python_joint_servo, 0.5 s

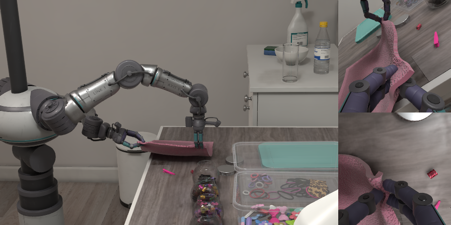R joints 123 15 -33 61 23 -64 100, 391 -386 809, 1 1 -100, -77 -64 -1, 0, tips 0 -15 94, 8 -5 96, -8 -4 94. L joints 69 -11 83 100 -2 63 -48, 277 -227 808, 61 -74 -28, -72 -36 -60, 0, tips 0 4 97, 8 -3 98, -8 -3 98. Torso joints 169. Camera -697 -1644 1491, 58 75 -32, 78 -62 -4
right.servo_j([2.144, 0.260, -0.571, 1.070, 0.395, -1.120, 1.742])
right.gripper.move(0.000)
right.move_thumb(0.000, -0.015, 0.094)
right.move_index(0.008, -0.005, 0.096)
right.move_middle(-0.008, -0.004, 0.094)
left.servo_j([1.203, -0.189, 1.441, 1.748, -0.036, 1.102, -0.833])
left.gripper.move(0.000)
left.move_thumb(0.000, 0.004, 0.097)
left.move_index(0.008, -0.003, 0.098)
left.move_middle(-0.008, -0.003, 0.098)
torso.move(0.169)

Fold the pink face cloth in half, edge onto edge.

right.servo_j([2.287, 0.259, -0.641, 1.175, 0.350, -1.153, 1.696])
right.move_thumb(0.000, -0.002, 0.089)
right.move_index(0.008, -0.015, 0.089)
right.move_middle(-0.008, -0.010, 0.090)
left.servo_j([1.027, -0.300, 1.644, 1.779, -0.013, 1.245, -0.531])
left.move_thumb(0.000, -0.017, 0.085)
left.move_index(0.008, 0.014, 0.088)
left.move_middle(-0.008, 0.015, 0.088)
